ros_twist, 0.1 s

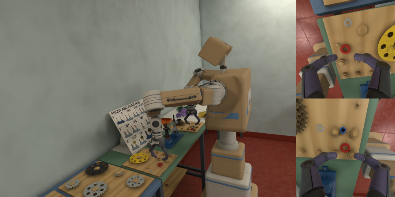R 323 -239 850, 0 0 -100, -100 -3 0, 39, tips 0 -28 130, 0 28 131. L 323 340 847, 1 -1 -100, 99 -14 1, 38, tips 0 28 130, 0 -27 131. Base. Camera -199 1174 1426, 54 -81 -20, -84 -53 -11

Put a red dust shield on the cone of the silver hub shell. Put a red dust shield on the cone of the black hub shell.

right_twist: {linear: {x: 0.005, y: 0.001, z: -0.005}, angular: {x: 0.00, y: 0.00, z: 0.00}}
right_gripper: {position: 0.039}
right_thumb: {thumb_x: 0.000, thumb_y: 0.000, thumb_z: 0.000}
right_index: {index_x: 0.000, index_y: 0.000, index_z: 0.000}
left_twist: {linear: {x: 0.000, y: 0.000, z: 0.000}, angular: {x: 0.00, y: 0.00, z: 0.00}}
left_gripper: {position: 0.038}
left_thumb: {thumb_x: 0.000, thumb_y: 0.000, thumb_z: 0.000}
left_index: {index_x: 0.000, index_y: 0.000, index_z: 0.000}
cmd_vel: {linear: {x: 0.000, y: 0.000}, angular: {z: 0.00}}
